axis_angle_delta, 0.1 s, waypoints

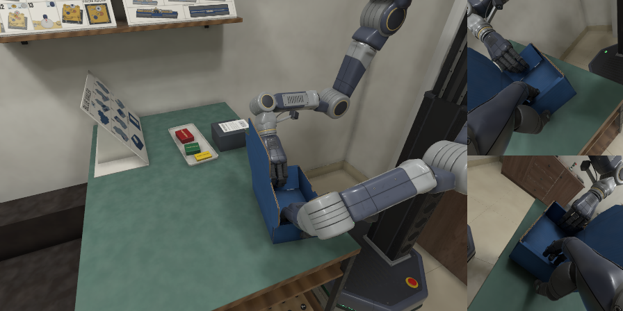R 499 -89 839, 1 1 -100, 13 99 1, 51, tips 15 21 124, 22 87 125, 4 87 125, -12 82 122, -27 70 109. L 547 139 828, 0 -1 -100, 30 95 -1, 3, tips 17 -50 119, 20 -69 125, 4 -68 124, -13 -66 121, -27 -66 109. Base. Camera 859 483 1387, -29 -77 -57, -93 37 -2

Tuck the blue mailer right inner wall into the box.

right position: 0.2 -0.4 -0.4; rotation: -0.78 0.30 0.56 0.9; gripper: 5.0; thumb: 0.0 0.2 0.0; index: -0.1 -0.1 0.0; middle: 0.0 -0.1 0.0; ring: 0.1 -0.1 0.0; little: -0.1 0.2 0.0
left position: -0.1 0.1 -0.8; rotation: 0.61 0.30 0.74 1.1; gripper: 0.0; thumb: 0.3 -2.7 -1.7; index: 0.0 2.2 -0.7; middle: 0.0 0.8 -0.3; ring: 0.1 0.4 0.0; little: 0.0 -0.1 0.0
base: 0.0 0.0 0.0
